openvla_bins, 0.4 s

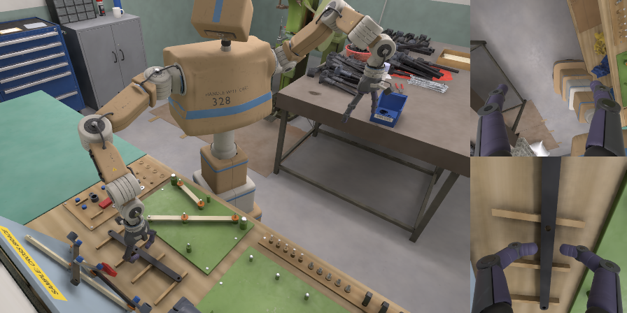R -317 331 1008, -3 79 62, 53 -51 68, 31, tips 0 -24 130, 0 23 131. L 442 -149 1045, -3 79 61, -87 29 -41, 126, tips 0 75 146, 0 -74 147. Base. Camera 900, 3 -79 -61

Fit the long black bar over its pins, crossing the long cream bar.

128 133 132 128 128 128 62 128 128 128 128 128 128 128 128 128 128 128 128 255 128 128 128 128 128 128 128 128 128
